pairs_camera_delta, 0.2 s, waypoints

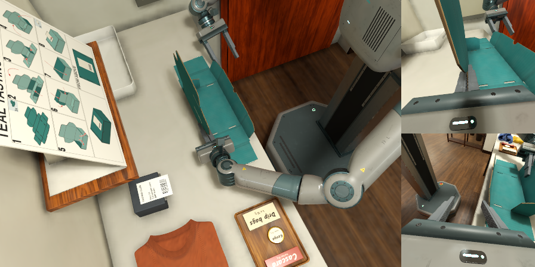R 117 -319 1325, 50 85 19, -82 53 -21, 83. L 6 -28 1181, -33 -60 73, 93 -36 12, 3. Base. Camera 1887, -7 -45 -89

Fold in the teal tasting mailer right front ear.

R: position x=-30 y=+38 z=-13 rotation rx=+0.2 ry=+3.2 rz=+4.9 grip=+1 | L: position x=+1 y=+2 z=+8 rotation rx=+0.4 ry=+0.2 rz=+0.1 grip=-3 | base forward=+0 left=+0 turn_left=+0.0
